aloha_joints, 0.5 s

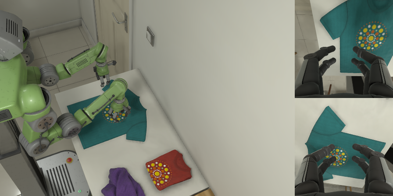R joints -16 -21 87 43 127 139 -53, 473 -85 160, 0 0 -100, -96 -27 0, 44, tips 18 -30 147, 18 30 146, -18 30 146, -18 -30 146. L joints -1 -24 83 53 121 146 -147, 472 193 160, -1 0 -100, 2 -100 0, 43, tips 18 30 146, 18 -29 146, -18 -29 146, -18 30 147. Torso joints 737. Base. Camera 134 -1046 1658, 28 54 -79, 91 -41 5
[-0.012, -0.418, 1.445, 0.921, 2.117, 2.551, -2.566, 0.34, 0.018, 0.030, 0.146, 0.018, -0.029, 0.146, -0.018, -0.029, 0.146, -0.018, 0.030, 0.147, -0.280, -0.374, 1.521, 0.745, 2.212, 2.427, -0.927, 0.35, 0.018, -0.030, 0.147, 0.018, 0.030, 0.146, -0.018, 0.030, 0.146, -0.018, -0.030, 0.146, 0.737, 0.000, 0.000, 0.000]

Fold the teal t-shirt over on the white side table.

[-0.018, -0.291, 1.398, 0.780, 2.218, 2.418, -2.460, 0.35, 0.018, 0.030, 0.147, 0.018, -0.029, 0.147, -0.018, -0.029, 0.147, -0.018, 0.029, 0.147, -0.263, -0.217, 1.409, 0.660, 2.267, 2.345, -1.202, 0.35, 0.018, -0.030, 0.147, 0.018, 0.030, 0.146, -0.018, 0.030, 0.146, -0.018, -0.030, 0.146, 0.735, 0.000, 0.000, 0.000]
